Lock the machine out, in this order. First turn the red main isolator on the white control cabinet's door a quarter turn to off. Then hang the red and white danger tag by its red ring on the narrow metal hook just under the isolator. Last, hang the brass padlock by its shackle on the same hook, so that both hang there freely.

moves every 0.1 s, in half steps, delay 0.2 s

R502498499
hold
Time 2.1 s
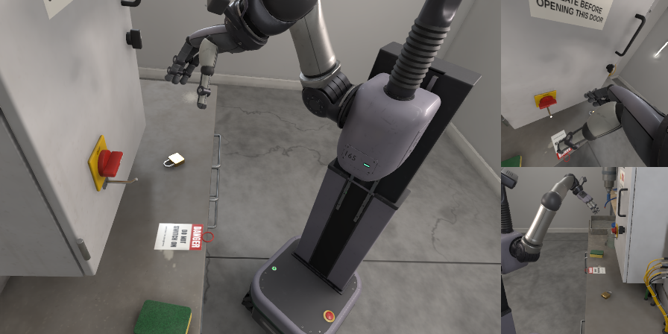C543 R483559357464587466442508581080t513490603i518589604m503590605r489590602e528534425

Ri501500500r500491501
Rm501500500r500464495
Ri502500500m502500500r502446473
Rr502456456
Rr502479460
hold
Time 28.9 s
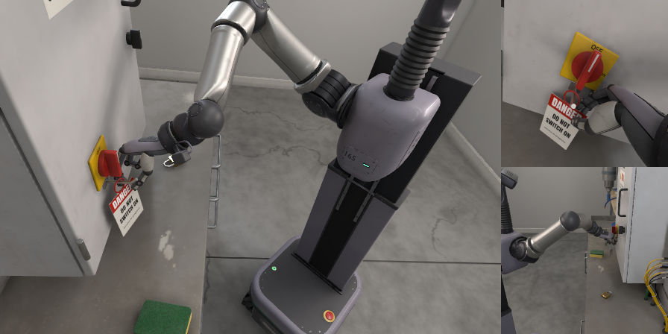C543 R454615357472590466405480524012t513527604i520552605m505552605r491534555e506553435

hold
hold
hold
hold
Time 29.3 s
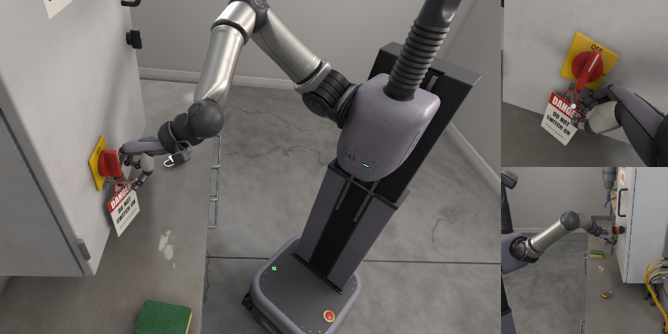C543 R454615357472590466405480524012t513527604i520552605m505552605r491534555e506553435

hold
hold
hold
R507492503t500494500i500506500m500505500
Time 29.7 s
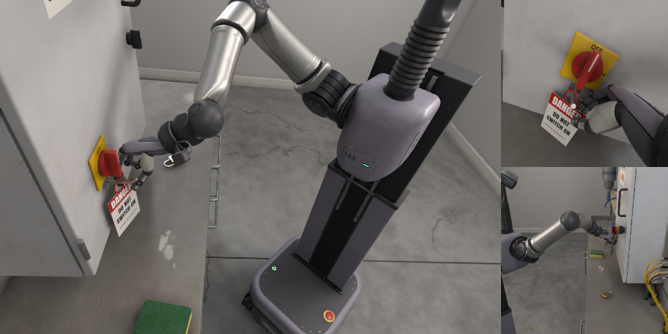C543 R454615357472590466405480524012t513527604i520552605m505552605r491534555e506553435

R510486505t500486500i500514500m500514500
R516480514t500480500i500519500m500520500
R519474523i500515500
R527472540
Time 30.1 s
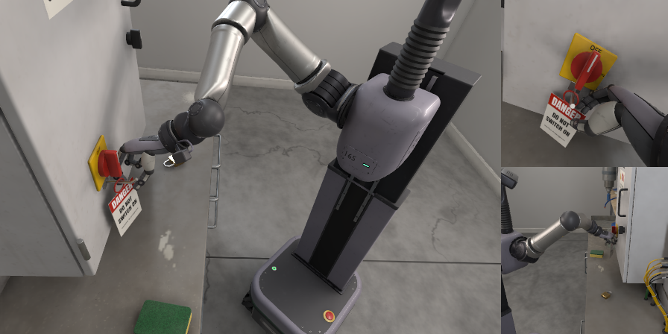C543 R455614358472590466405480524029t513519604i520561605m505561605r491534555e507552437

R534476554503502501500
R538496573520508497500
R540520588537516496500e516488526
R542540599549524496500
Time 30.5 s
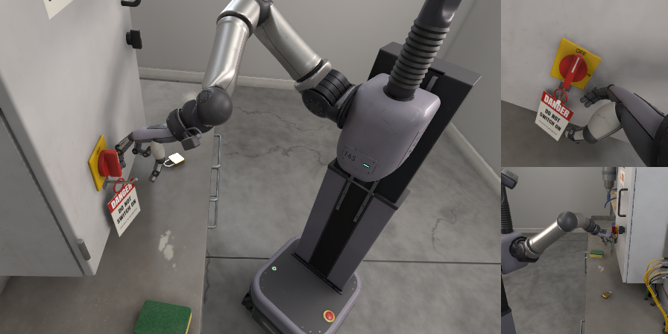C543 R459610365472590466405480525053t513506604i520572605m505573605r491534555e509551445

R543552607552528496500
R540556614546530498500
R537558621537532498500
R532558624522532501500
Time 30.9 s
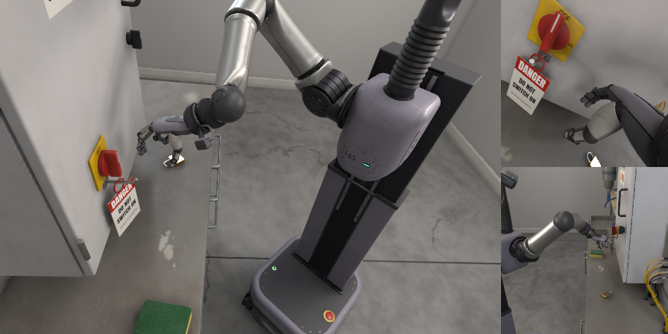C543 R464615380471595490408476530054t513506604i520572605m505573605r491534555e511549446

R524558622508530502500
R514548599498524501500e513504539
R508538570493518500500e536462494
R504524549490514499500e572412423
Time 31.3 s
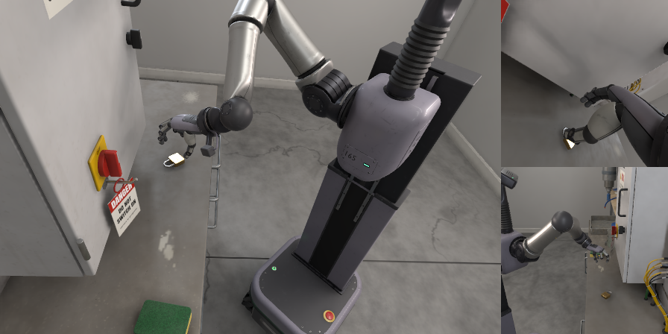C543 R469625400471595509414470541054t513506604i520572605m505573605r491534555e512550450

R503516543488512500500e573414417
R502512541488512503500e553444446
R501516544487512501500e533472473
R497532563474516500500e525480480
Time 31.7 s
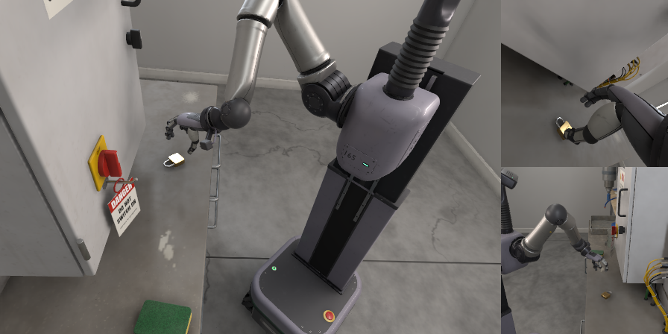C543 R470631411472596507418473550054t513506604i520572605m505573605r491534555e521540444

R493552587458522497500e520486487
R492572590447526495500e495504503
R489588577445526494500e463530523
R492576552459518495500e456536527
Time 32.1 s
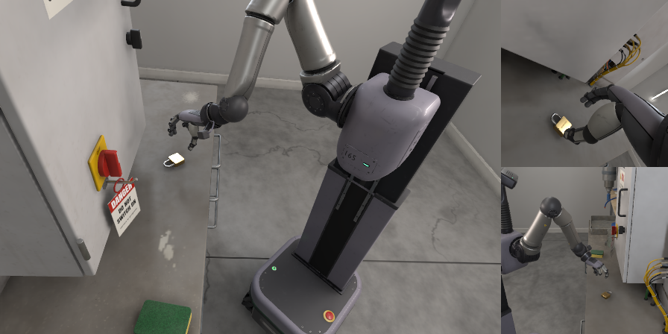C543 R469637422472596493424482563054t513506604i520572605m505573605r491534555e526536440

R495550526476510496500e469526519
hold
hold
hold
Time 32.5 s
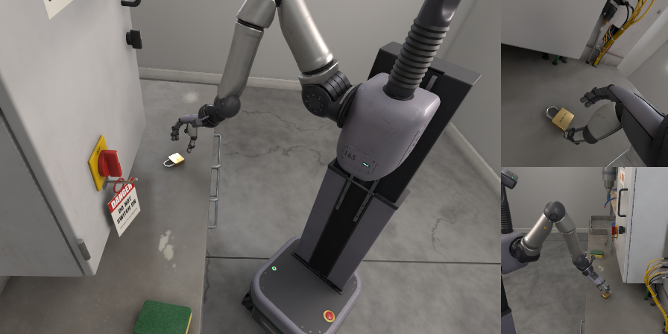C543 R468648430474593475430500572054t513506604i520572605m505573605r491534555e520541443

R500498500
R497506499501502502500
R490526492e469520477
R484546486499502503500e450534458
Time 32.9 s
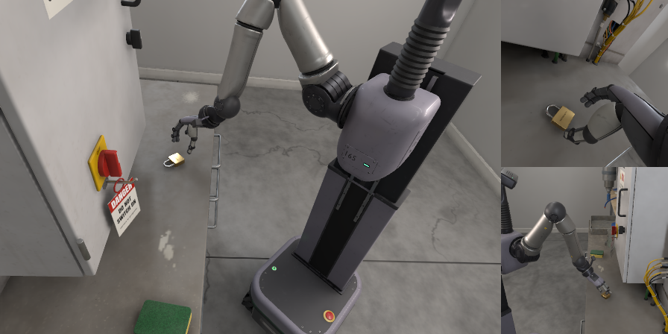C543 R468649430474593474430500572054t513506604i520572605m505573605r491534555e520541443

R482554485e446540454
R482550485
R486538490
R493528493
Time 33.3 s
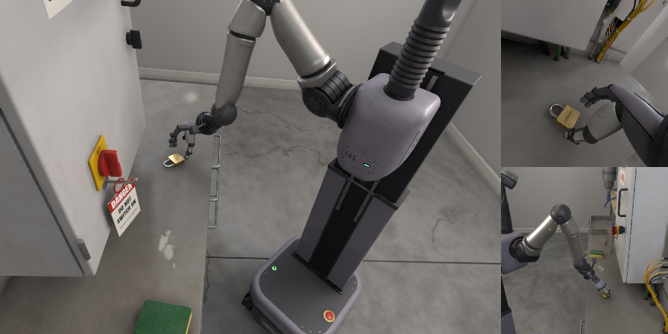C543 R465656429473593474431500573054t513506604i520572605m505573605r491534555e512546437

hold
hold
R501500497
hold
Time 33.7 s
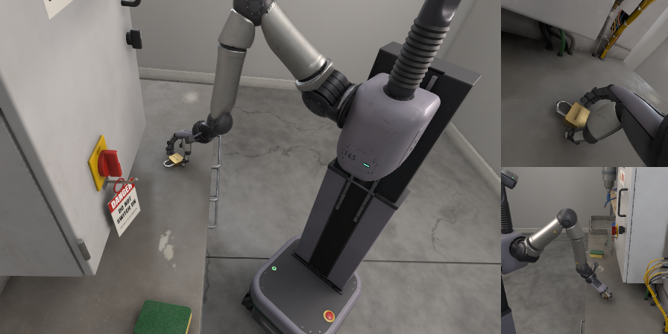C543 R463660428472593474431499573054t513506604i520572605m505573605r491534555e509550437

Rm500499500
Rt500503500i500498500m500498500
Rt500506500i500495500m500495500
Ri500495500
Rt500505500i500495500m500495500
Rt500504500i500495500m500495500
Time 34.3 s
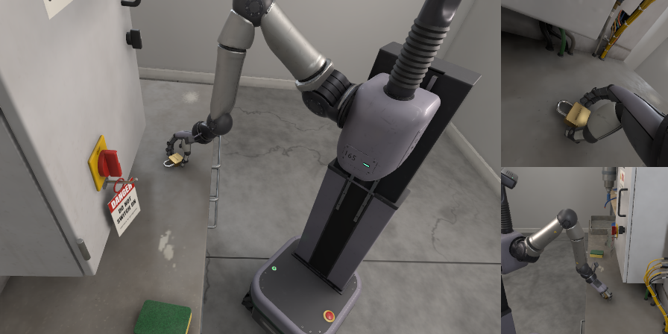C543 R463660428472593474431499573046t513510604i520568605m505570605r491534555e509550437

Rt500504500i500495500m500495500
Rt500504500i500495500m500495500
Rt500499500i501500500m500495500
Ri500501500m500495500
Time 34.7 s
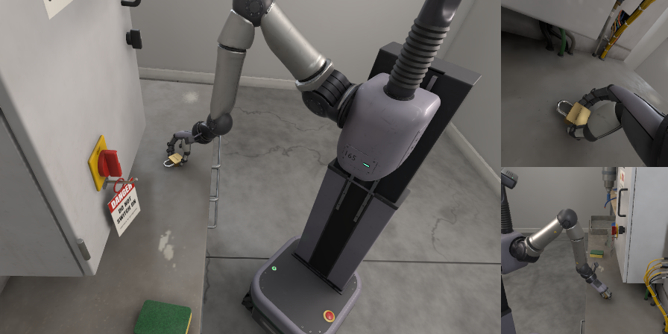C543 R463660428472593474431499573038t513514604i520564605m506565605r491534555e509550437

Rt500502500i500499500m499500500
Rt500513498i499494499m499497499r500500499
Rt501523495i499489498m499493498r500500498
Rt502525494i499488498m500489497
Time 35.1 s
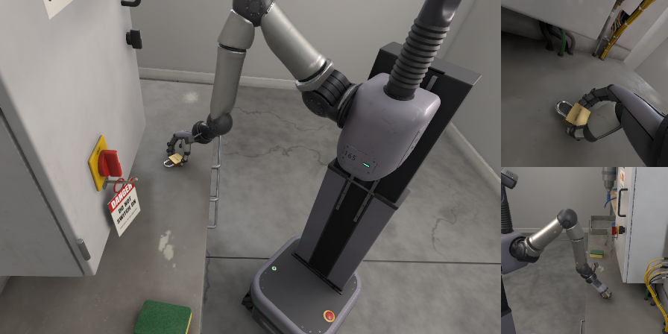C543 R463660427472593474431499573037t513514604i520563605m505564605r491534555e509550437

Rt502523494r500500498
Rt502519496m500490498r500500498
Rt502516497i499490498m499492498r500500498
Rr500500498
Rr500500498
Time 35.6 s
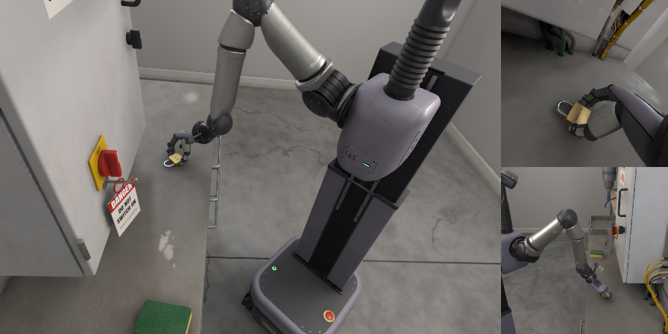C543 R463660428472593474431499573035t513516604i520563605m506563605r491534552e509550437

Rm500492498r500500498
hold
Rr500501498
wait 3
Rr500501499
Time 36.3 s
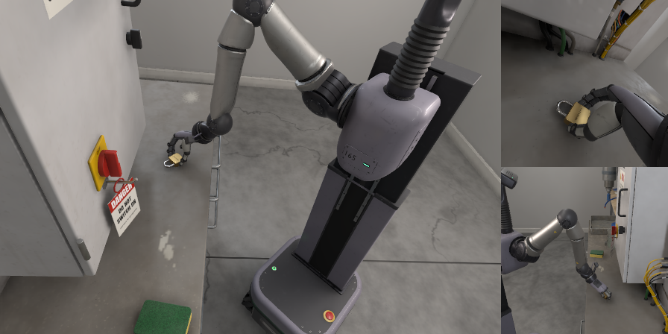C543 R463660428472593474431500573035t513515604i520563605m506563605r491535548e509550437

R499500498
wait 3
R515476502
R527450502501504502500t501519496
R539428490498522508500t501518496
R545420474497542518500
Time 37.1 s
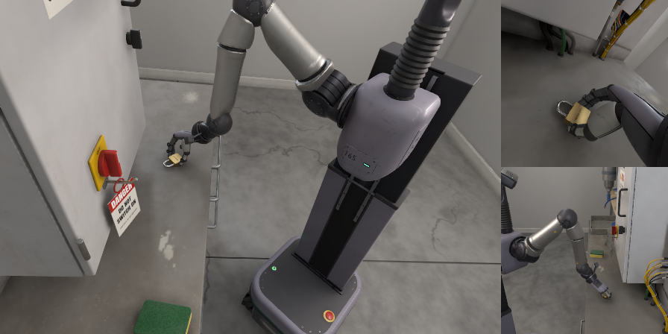C543 R464660428472593474431500573035t513515604i520562605m506563605r491536547e509549437

R544422454496560528500t502520495i499490498m500491498
R540430435498568534500t502522494i499489497m499490497
R535440415499570540500t502525493i499487497m499489497
R530448397501568544500
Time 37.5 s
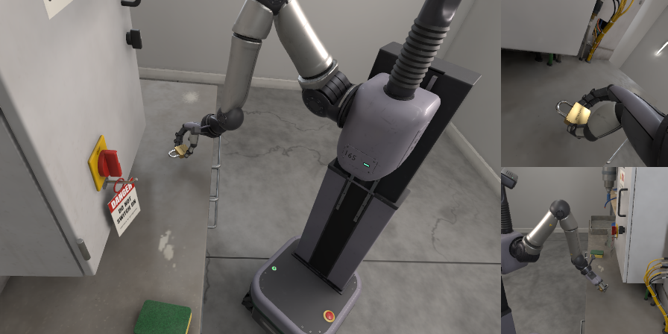C543 R469648425460589479446496584035t513515604i520562605m506563605r491536547e518540430

R530454381502564548500
R528456370504558552500
R529458364504548556500
R528460363505538558500
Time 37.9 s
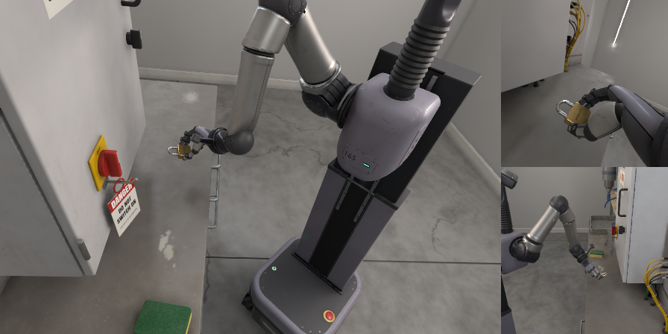C543 R473638410435576500484487598034t512516604i520562605m505563605r491536547e522541411

R527460366505526561500
R526458367505516561500
R525458369502504560500
R523456370497492560500
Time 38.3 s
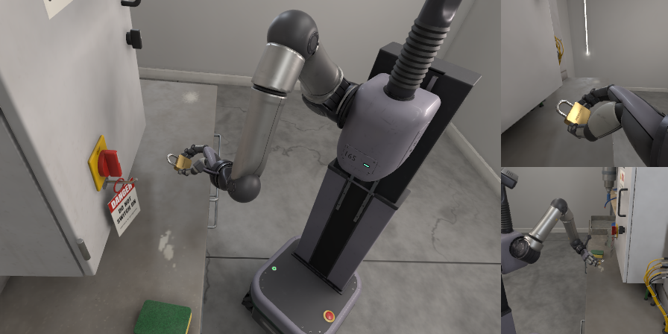C543 R476630389417551520513484598034t512516604i520562605m505563605r491536547e527550389

R514454374492478559500e539548445
R498450383489468558500e530538461
R471444403487464551500t504524494e504524483
R447442429486468539500e488510500
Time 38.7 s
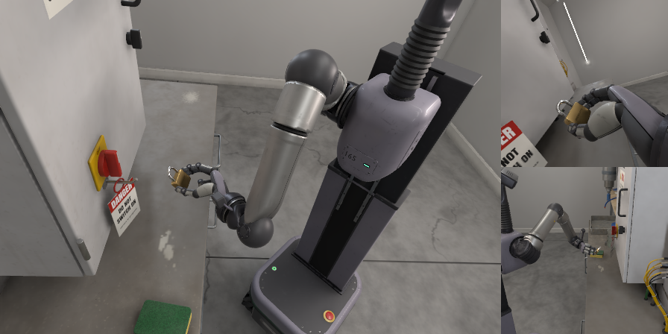C543 R479622367404521518517490598034t512516604i520562605m505563605r491536547e536560376

R451456459490478522500e482502509
R471474483496488512500
hold
hold
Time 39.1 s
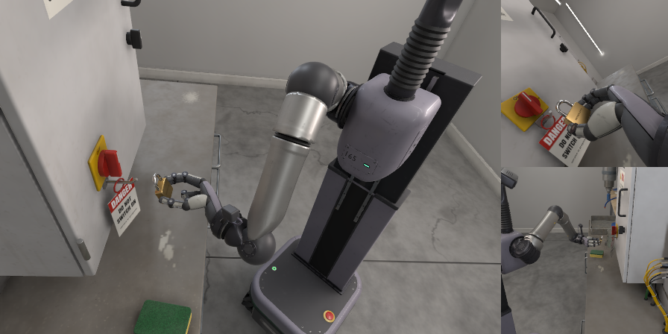C543 R472613352400497500500500600034t513516604i520562605m505563605r491536547e535563374

hold
hold
hold
hold
R502496503
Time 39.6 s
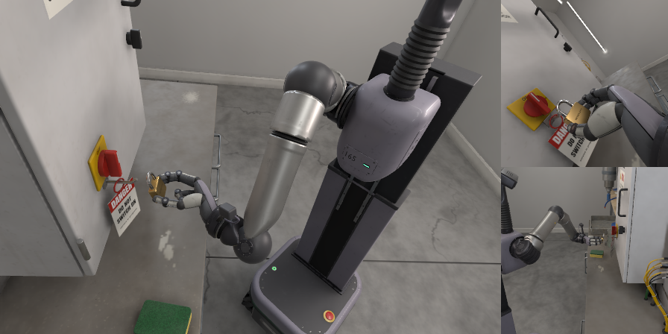C543 R471612352400495498498500600034t513516604i520562605m505563605r491536547e535563374

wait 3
R503498501
hold
hold
R493498500497500499500
R483498499
R471500499
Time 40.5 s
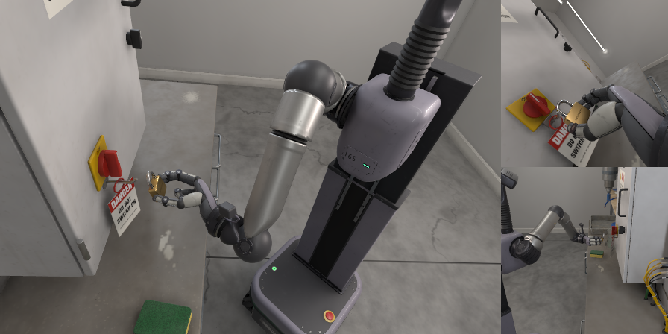C543 R471612352400496498498500600034t513516604i520562605m505563605r491536547e535563375

R467502499498500501500
R467508499499500506500
R467514499499500510500
R469520500499500522500
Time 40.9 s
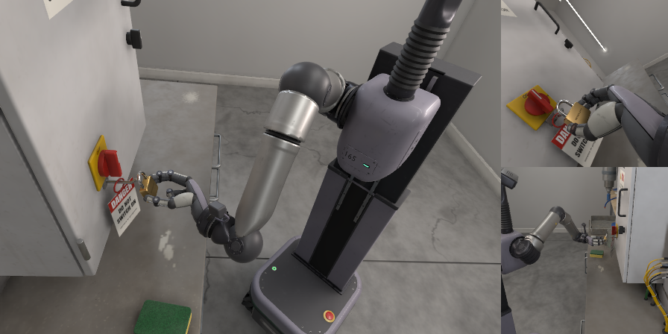C543 R466612352400496499499501600034t513516604i520562605m505563605r491536547e533564375

R469524500500500531500
R474524500500500538500
R480520498499500540500
R490512499499498529500
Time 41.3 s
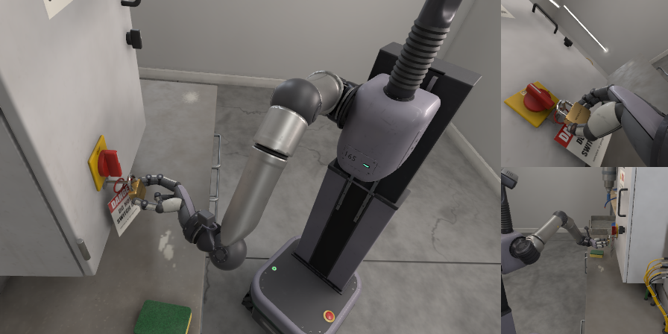C543 R461615352401484499499501600034t513516604i520562605m505563605r491536547e530571373

R497504499499498517500
hold
hold
hold
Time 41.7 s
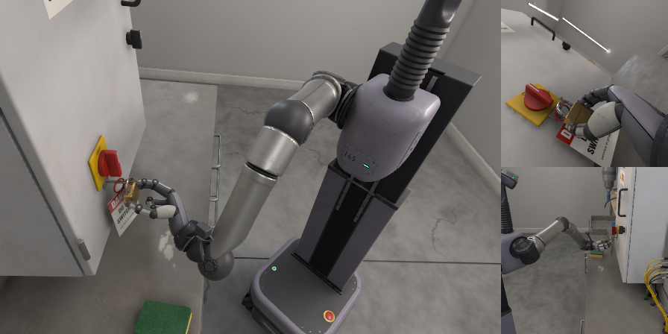C543 R458617352405468498498501600034t513516604i520562605m505563605r491536547e528580370

hold
Rt501513498i499493499m500494499
R504498502t501500500i500499500m500499500
Rt500499500i500502500m500502500
Rt500498500i500503500m500503500
Rt500497500i500504500m500504500
Rt500492500i500508500m500508500r500499502
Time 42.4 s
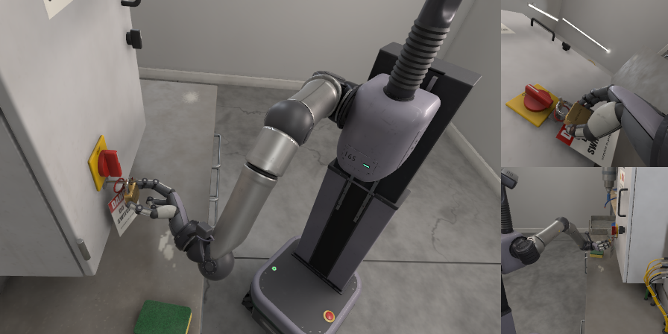C543 R459617352405468498498501600038t513513605i520564605m505564605r491536547e528580370

Rt500488500i500512500m500512500r500499504
Rr500499504
Rr500499505
Rt500498500r500499504
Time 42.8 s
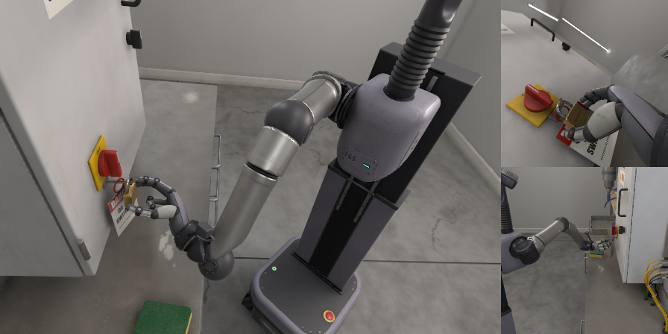C543 R459617352405468498498502600057t513504605i520574605m505574605r491535550e528580370

Rr500499504
hold
hold
R504498500
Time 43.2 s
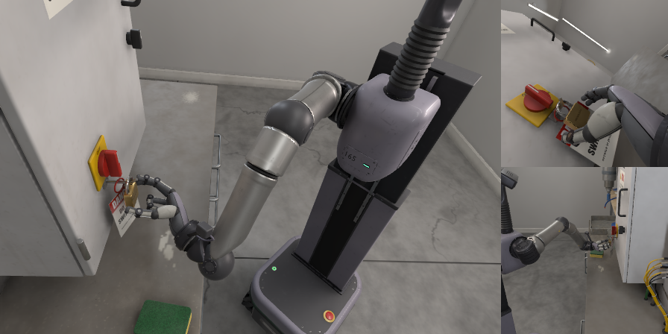C543 R459617352405468498498501600064t513501605i520577605m505578605r491534555e528580370

R510498501
R520498502
R536498501
R558500502
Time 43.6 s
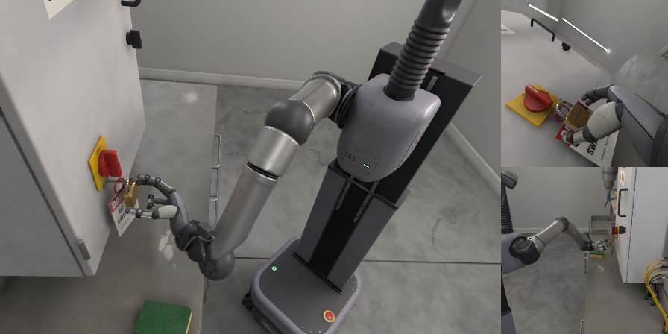C543 R459617352405468498498501600064t513501605i520577605m505578605r491534555e529580370

R581504502501500494500
R603508502501500483500
R614510502500502474500
R620510504501502467500
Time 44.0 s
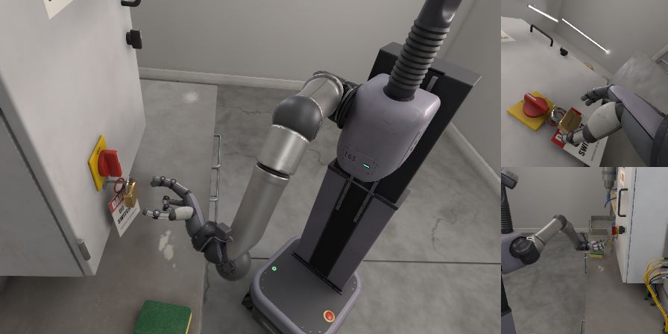C543 R469618352405470498498501600064t513501605i520577605m505578605r491534555e532577369

R601508503501502471500
R565506502500500481500
hold
hold
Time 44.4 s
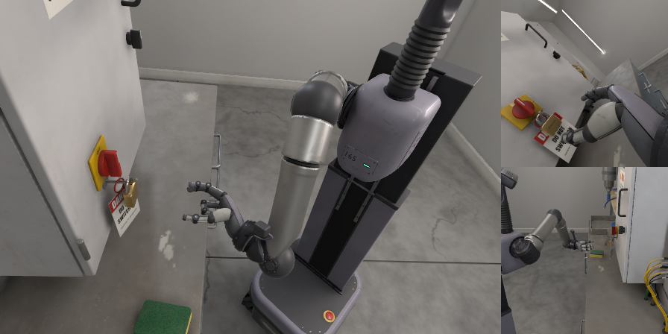C543 R486620352401486498498501600064t513501605i520577605m505578605r491534555e539569369

hold
hold
R503498501
hold
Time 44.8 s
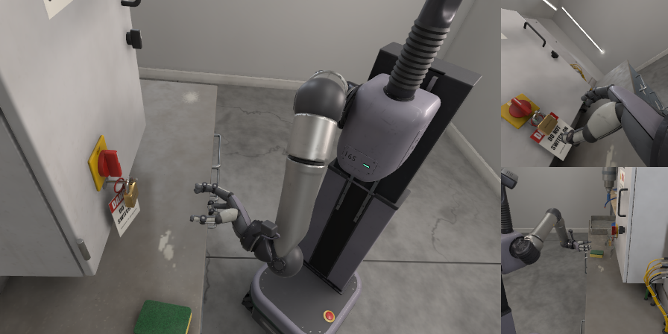C543 R488621352401488498498501600064t513501605i520577605m505578605r491534555e540568370

hold
hold
hold
hold
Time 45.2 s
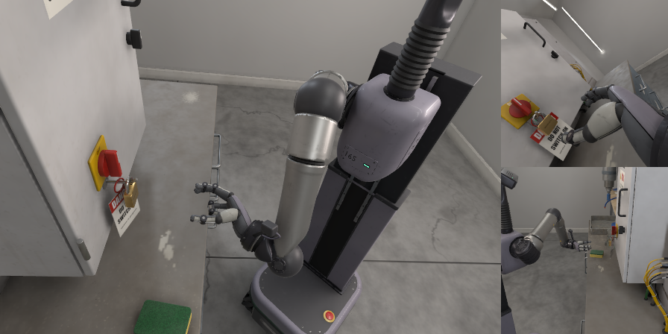C543 R488621352401488498498501600064t513501605i520577605m505578605r491534556e540568370

hold
hold
hold
hold
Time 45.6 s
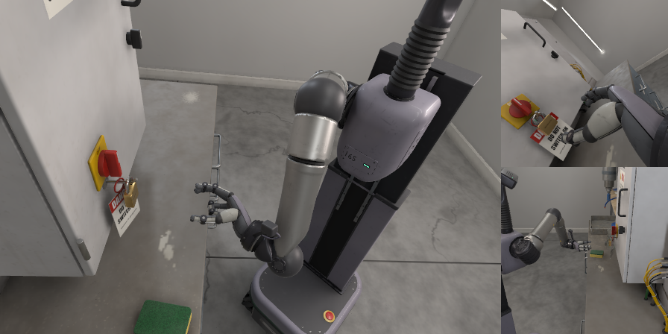C543 R488621352401488498498501600064t513501605i520577605m505578605r491534556e540568370

done
